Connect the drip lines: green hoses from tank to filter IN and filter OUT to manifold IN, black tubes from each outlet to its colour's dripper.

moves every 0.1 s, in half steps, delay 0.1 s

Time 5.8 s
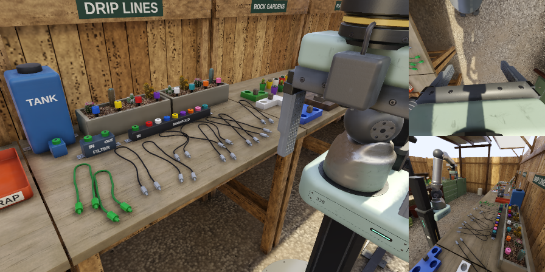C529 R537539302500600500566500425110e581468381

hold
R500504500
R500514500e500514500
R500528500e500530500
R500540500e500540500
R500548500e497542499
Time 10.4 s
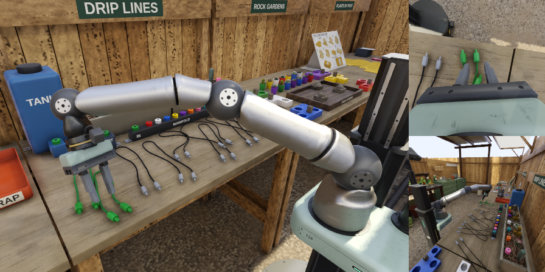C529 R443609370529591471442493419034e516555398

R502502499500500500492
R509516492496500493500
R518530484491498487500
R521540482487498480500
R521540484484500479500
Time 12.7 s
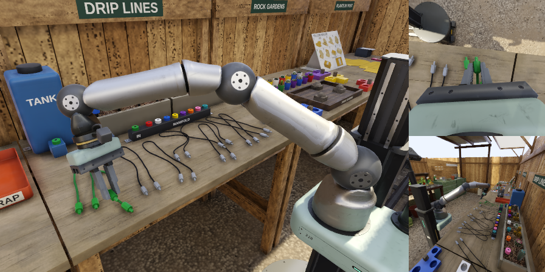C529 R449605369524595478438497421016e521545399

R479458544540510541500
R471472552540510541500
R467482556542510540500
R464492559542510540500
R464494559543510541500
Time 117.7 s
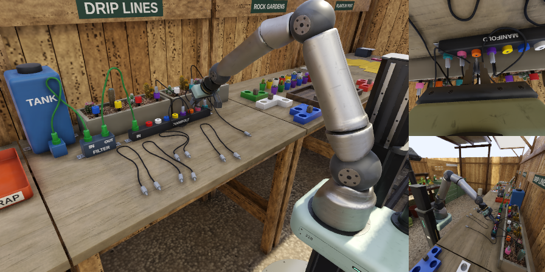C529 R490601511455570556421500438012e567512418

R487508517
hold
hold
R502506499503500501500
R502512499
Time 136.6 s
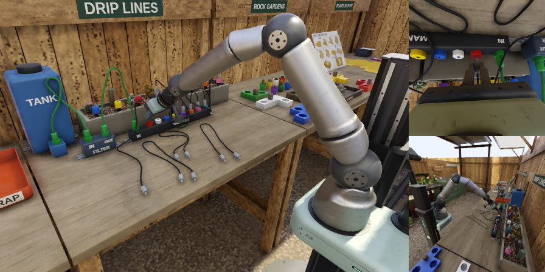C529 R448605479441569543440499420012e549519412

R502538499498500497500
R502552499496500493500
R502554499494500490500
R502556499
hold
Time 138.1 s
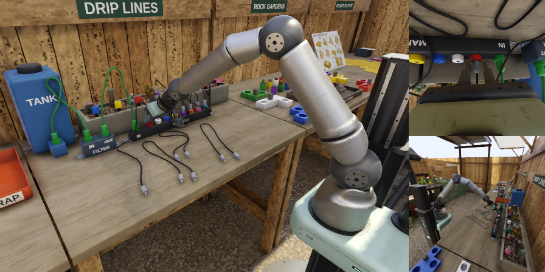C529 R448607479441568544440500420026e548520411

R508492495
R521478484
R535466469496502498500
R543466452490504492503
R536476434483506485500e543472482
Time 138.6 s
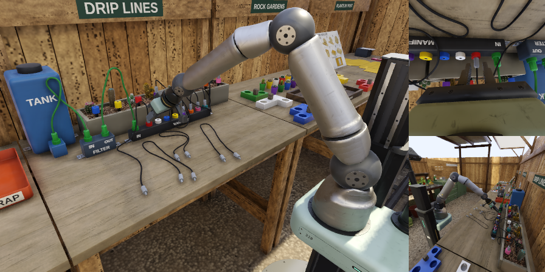C529 R454602474443570543439499420027e552516408

R519496419475508476500e521488492
R505510411468510468500e493502497
R496516405460512464500e472514501
R495516406459514462500e459526507
R493516407459512462500e452534510
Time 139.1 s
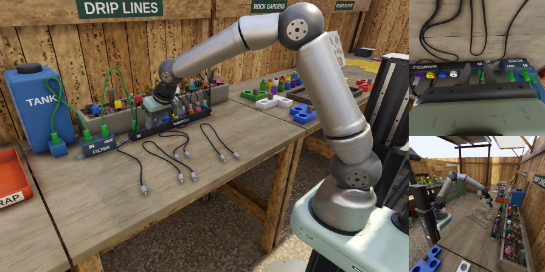C529 R457602451467592524431494427029e555514405

R493516407459512462500
R493518407459514462500
R495518406459514462500
R496516408459512465500
R494516409461512465500
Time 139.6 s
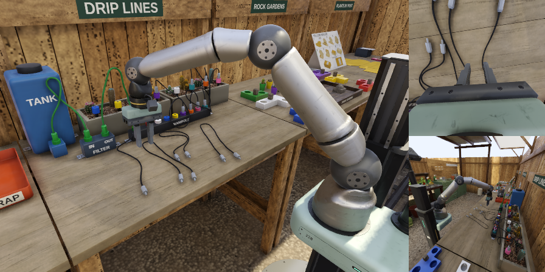C529 R456606425503599488421495439029e540525408

R494516409465512468500
R494514416471510473500
R498510433479506482500
R498508456489502490500
R500504481
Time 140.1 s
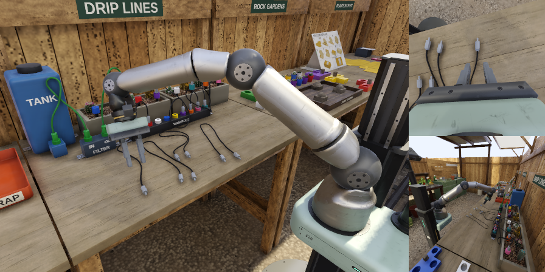C529 R455609404524589462416500446029e528538408

hold
hold
R509508487494502499500
R519518474490506495500
R523522466482510490500
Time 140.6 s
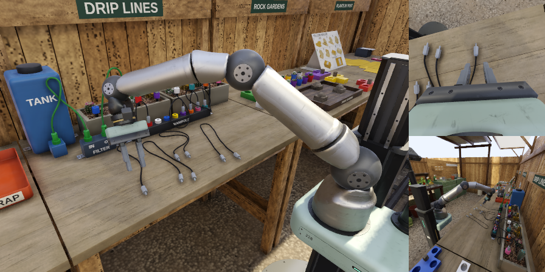C529 R456611400525588459415500447029e528539408

R524526463478510488500
R522532464481508488500
R518536469485506491500
R511534484492504495500
R504526495497502499500
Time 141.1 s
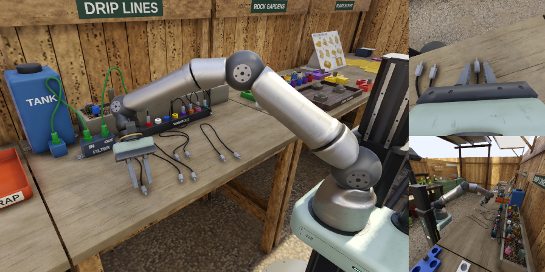C529 R462619392529577444411500454029e528540410

R502514499
hold
hold
R500502500500500500471
hold
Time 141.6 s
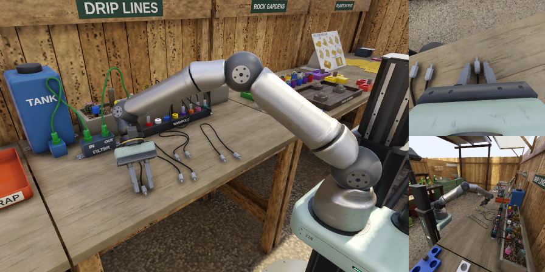C529 R462622391529577443411500455027e527541411

hold
hold
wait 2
R499478506501500502500
R497454518505498504500
R499438555512496511500
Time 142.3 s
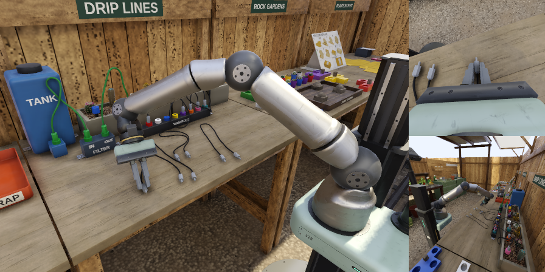C529 R462619392528578444411500454012e528540411

R499436588521494518500e533464515
R499440610529492524500
R496448614535490530500
R498448615539488532500
R499448617540488534500
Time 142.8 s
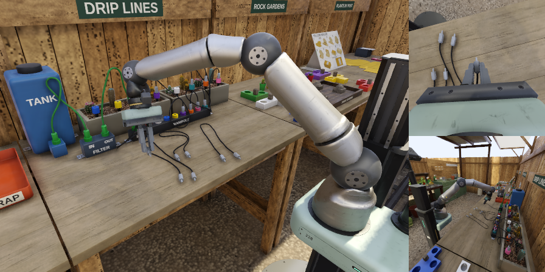C529 R461603418513593467415493447012e537530413

R499450617540488534500
R499450617540488534500
R499448617540488534500
R499448617540490534500
R498450615540490534500
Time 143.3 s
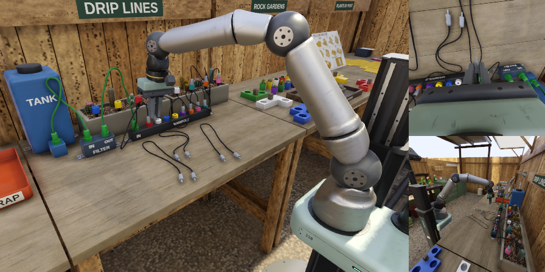C529 R461588451483599504425490434012e551518411

R496450616540488534500
R481456616540488534500
R465468612540490534500
R438488604538490533500
R417504589535490530500
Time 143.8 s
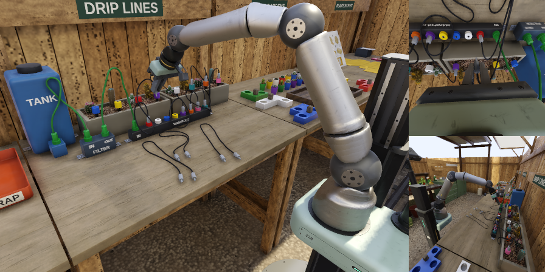C529 R456577482453581535435495424012e559514413

R408522575528492525500
R417532560518494517500
R440532543508498509500
R462526522503500505500
R482514509
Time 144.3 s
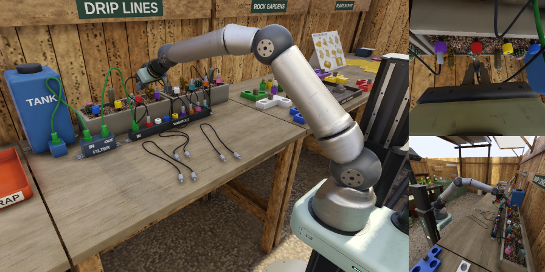C529 R436582499439565546440500420012e546526423

hold
hold
hold
hold
R499500498
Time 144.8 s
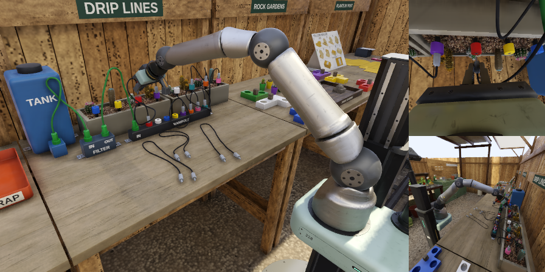C529 R435584500439564546440500420012e544528424

hold
R499500498
hold
hold
hold
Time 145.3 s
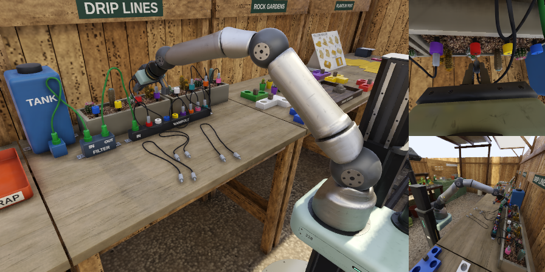C529 R434584500439564546440500420012e544528424

hold
R498504501
R499510503502500499500
R499514503
R500516500
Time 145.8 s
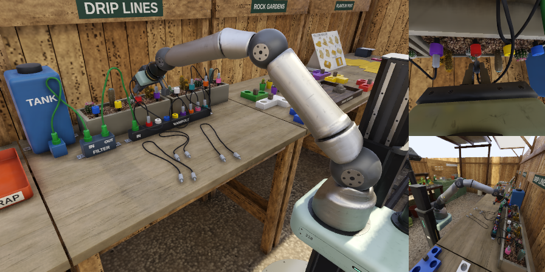C529 R434585500439564546440500420012e544529424

R502528499499500498500
R502544499498500497500
R502558499495500492500e492516517
R500566500491500489500e490522521
R500554500
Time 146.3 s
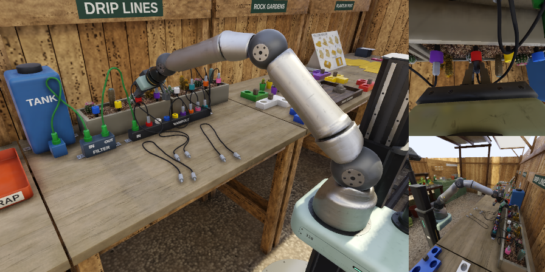C529 R435589500438564546440501420012e543529424

R500554500494500490500
hold
hold
R498524501496500493500
R497500502498500497500
R497496502
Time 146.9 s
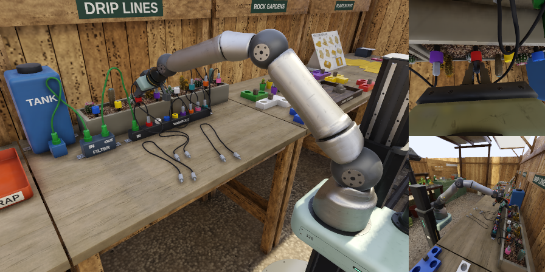C529 R435589500438563547440500420012e544529424

R497494502
hold
hold
R497494502501500502514
hold
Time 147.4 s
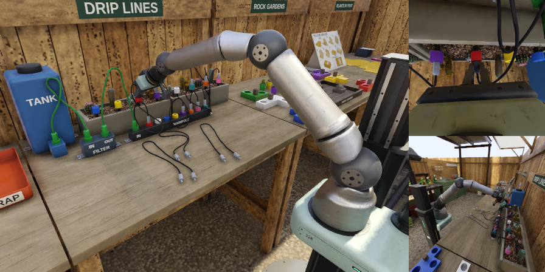C529 R435589500439565546440501420012e544529425

hold
hold
R510494494
R524480482
R545470467497502499500
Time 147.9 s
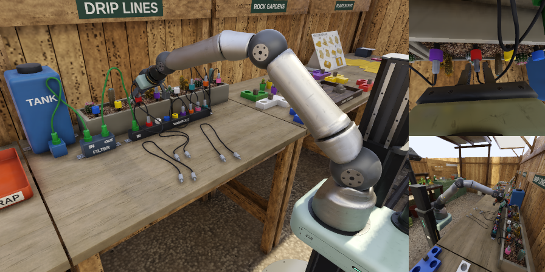C529 R435588500439564546440501420026e544528424

R565470449491504494503
R581474437480508487500
R587480432469514482500
R584492427462518474500
R576504418458520472500
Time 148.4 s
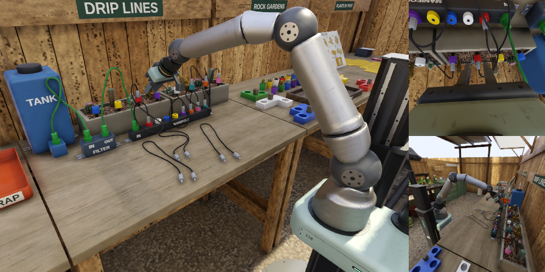C529 R453580486447575540435495424029e558515414

R565520411456522471500
R552532407455522470500
R540542403455522470500
R532548401455522470500
R530550402455520470500e480514513
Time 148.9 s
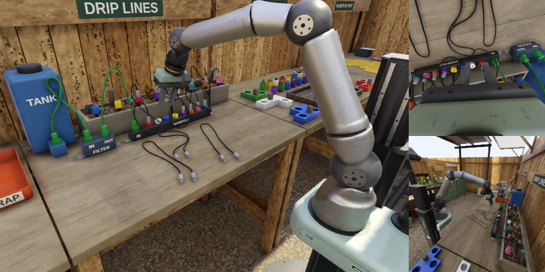C529 R470586462475596513419487443029e561512409

R529550401453520471500
R532550401453522471500
R529550401456520471500
R530550402457520473500
R531548404460518474500
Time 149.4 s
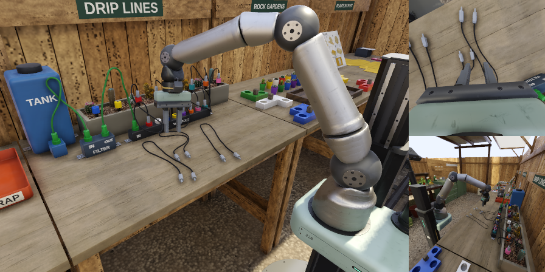C529 R478600435501597474407491465029e555515411

R527542416467514478500
R520532435477510486500
R512520459488506493500
R504508483
R501502497
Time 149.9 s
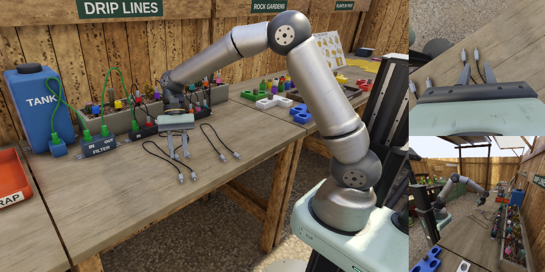C529 R484610415511586450402500478029e552518412

hold
hold
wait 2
R501500502
hold
hold
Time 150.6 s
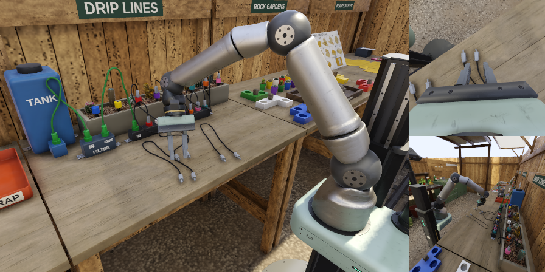C529 R485610415511586450402500478029e552518412

hold
R502510489494500499500
R505518478489500498500
R506524472481500496500
R507526470475500494500
R506530475478500495500
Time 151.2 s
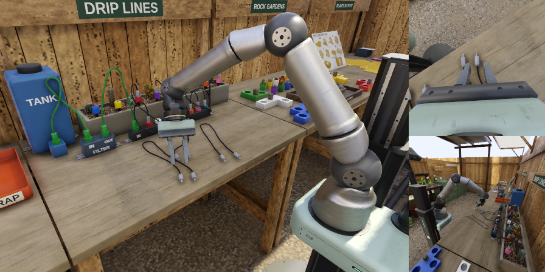C529 R486613411513581443402500478029e550520414

R506532480485500495500
R503530486492500498500
R501524494
R502512499
hold
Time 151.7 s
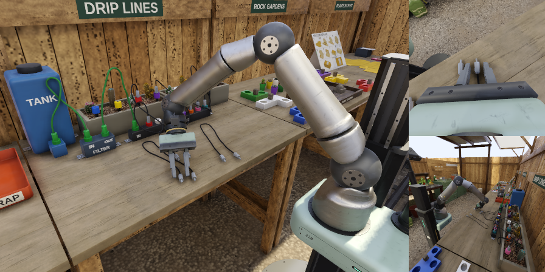C529 R487621406515573433402500478029e545524418

hold
R498500501500500500471
hold
R500500500
hold
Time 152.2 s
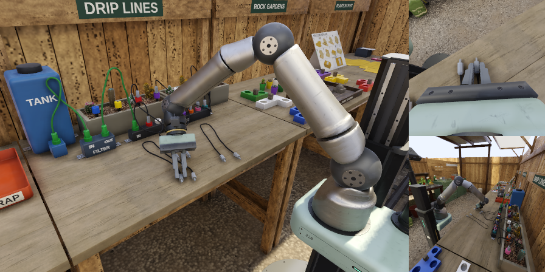C529 R487621406515573433402500478012e545525418

hold
hold
R499480506503498501500
R496460517504498502500
R494456542512496507500
R489462569522494512500
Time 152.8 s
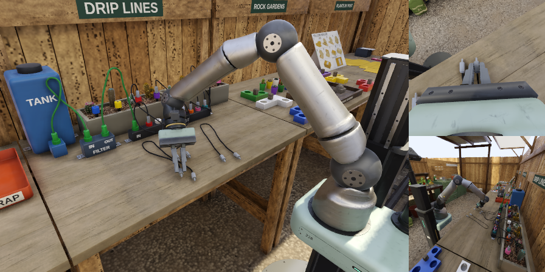C529 R486616409514575435403499477012e547523417

R485470581532490517500e523482495
R483478585542486521500e526478488
R484484586546486523500
R484484583547486525500
R484484586548486527500
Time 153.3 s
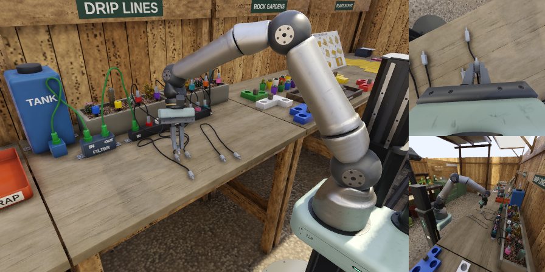C529 R482609431504594466407491464012e553518415

R484484586548486527500
R484484586548486527500
R484484586547486525500
R484484586547486525500
R484484586549486525500
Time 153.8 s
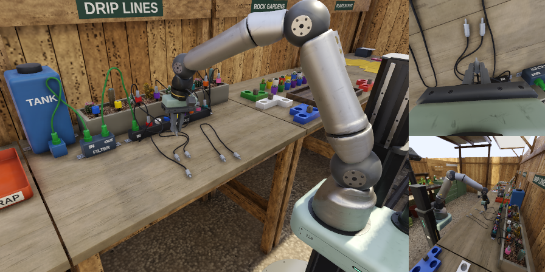C529 R478605455482598509416489447012e560512409

R484482583549486525500
R484484586547486525500
R479488587544486524500
R474492583540488522500
R468500577530492517500
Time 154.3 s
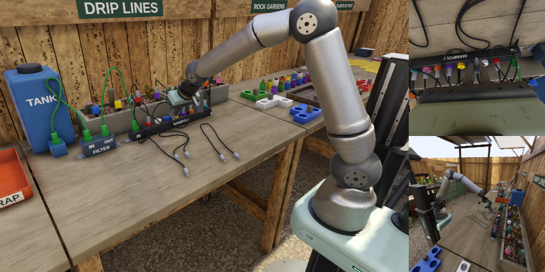C529 R472600479457579544426497433012e562510406

R463510569519494512500
R467514552
R476512529504500502500
R488506515
hold
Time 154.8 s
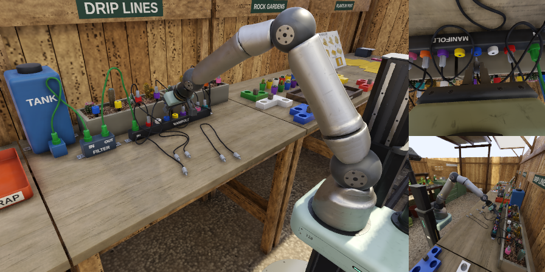C529 R464602493450570552428500430012e554516412

hold
hold
hold
hold
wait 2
R499506498
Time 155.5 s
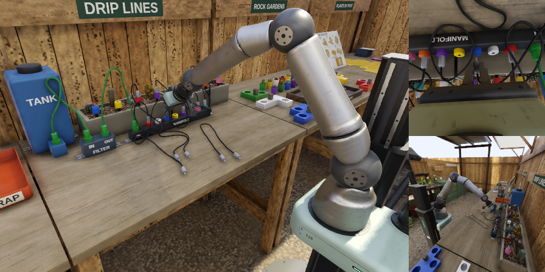C529 R464602493450570552428500431012e553517412

R499510498501500502500
R499512498
R500516500
R500526500
R502536499498500497500
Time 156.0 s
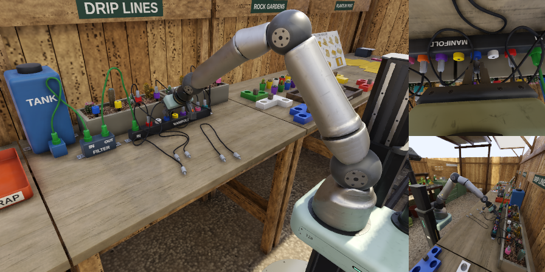C529 R464605493449569552428500430012e552517412

R502548499494500494500
R502554499492500491500
R502552499
hold
hold
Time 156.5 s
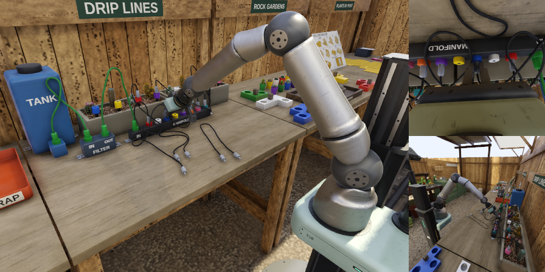C529 R464608493449568552428500430012e550518412

R500522500497500495500
R500500500499500498500
R500496500499500498500
hold
hold
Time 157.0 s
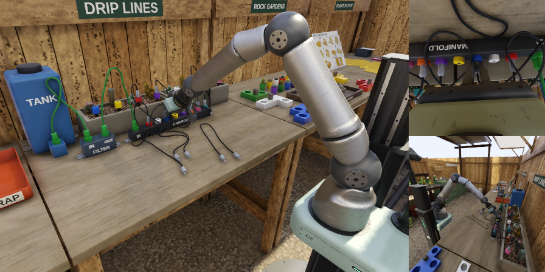C529 R464608493450569552428500430012e551518411

R500496500500500500514
hold
hold
hold
R506492494
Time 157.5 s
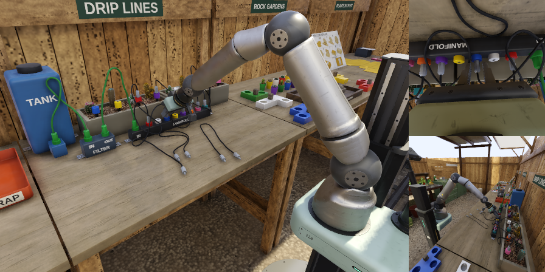C529 R464607493450569552428500430026e551518412

R517478482
R530468465497502499500
R542464450492504495503
R545474436482508490500
R537494424470512483500e543478489
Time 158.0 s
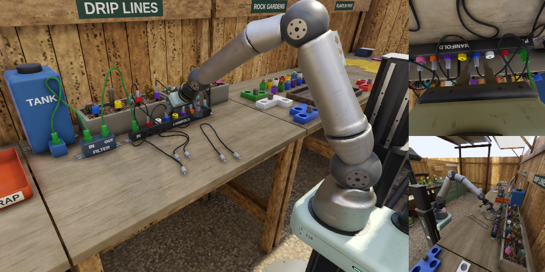C529 R472600484452572550427499432029e558512406

R530510417461516480500
R530514417456520476500
R530516412455520474500
R527516412453520475500
R527516412453520475500
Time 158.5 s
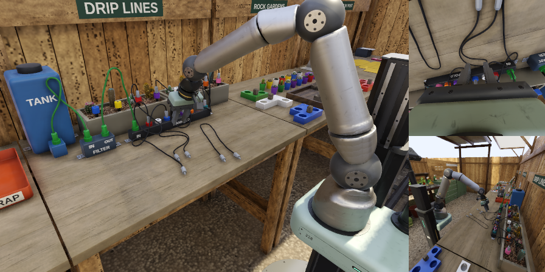C529 R481602461476594525416492447029e565509404

R525518413452520473500
R526516415452520473500
R528516413453520475500
R528516413454518477500
R528516413458516479500
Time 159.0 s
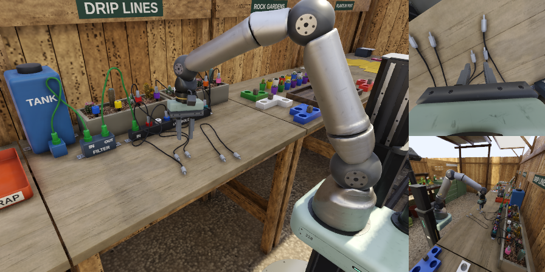C529 R488606437499599485406494467029e561511406

R523514421467514481500
R519510436478510488500
R512508459488506493500
R507504481
R502502496497500499500
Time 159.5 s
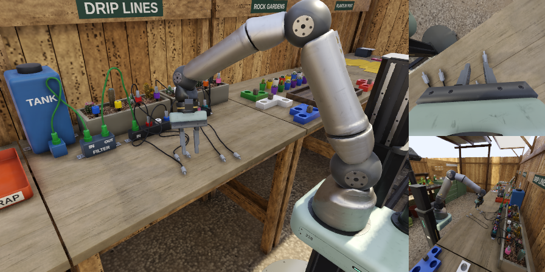C529 R493609421508593463403500477029e559512406

hold
R498500501
R494504494497498499500
R487512487492498498500e482514516
R481522481482496495500e468526528
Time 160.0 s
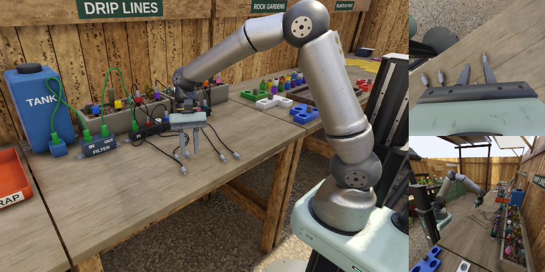C529 R493610420509592461403500476029e559512406

R481526481471492492500e454538539
R484530482469492492500
R489534490475494494500
R494536494485496495500
R499532498
